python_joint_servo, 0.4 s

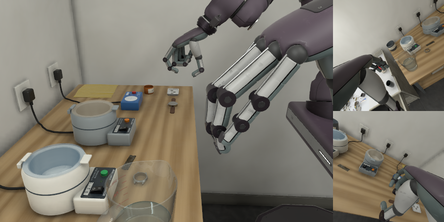R joints -6 19 26 118 -75 45 94, 593 -36 1002, 3 10 -99, 98 -21 1, 25, tips 16 12 128, 15 69 122, 7 35 79, -9 32 69, -22 32 62. L joints -69 -30 -65 94 -47 62 0, 489 534 1117, 0 0 -100, -100 0 0, 114, tips 15 24 137, 21 -109 141, 4 -109 141, -13 -110 136, -28 -111 118. Torso joints 448. Camera 598 792 1259, 6 -91 -42, -100 -6 0
right.servo_j([-0.100, 0.336, 0.460, 2.061, -1.311, 0.786, 1.633])
right.gripper.move(0.025)
right.move_thumb(0.016, 0.012, 0.128)
right.move_index(0.015, 0.069, 0.122)
right.move_middle(0.007, 0.035, 0.079)
right.move_ring(-0.009, 0.032, 0.069)
right.move_little(-0.022, 0.032, 0.062)
left.servo_j([-1.202, -0.523, -1.128, 1.644, -0.828, 1.085, 0.001])
left.gripper.move(0.114)
left.move_thumb(0.015, 0.024, 0.137)
left.move_index(0.021, -0.109, 0.141)
left.move_middle(0.004, -0.109, 0.141)
left.move_ring(-0.013, -0.110, 0.136)
left.move_little(-0.028, -0.111, 0.118)
torso.move(0.448)

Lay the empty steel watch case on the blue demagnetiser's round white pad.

right.servo_j([-0.269, 0.623, 0.427, 1.859, -1.435, 0.908, 1.904])
right.gripper.move(0.028)
right.move_thumb(0.015, 0.011, 0.122)
right.move_index(0.015, 0.073, 0.123)
right.move_middle(0.007, 0.035, 0.080)
right.move_ring(-0.008, 0.032, 0.070)
right.move_little(-0.022, 0.032, 0.063)
left.servo_j([-1.201, -0.523, -1.126, 1.644, -0.827, 1.087, 0.001])
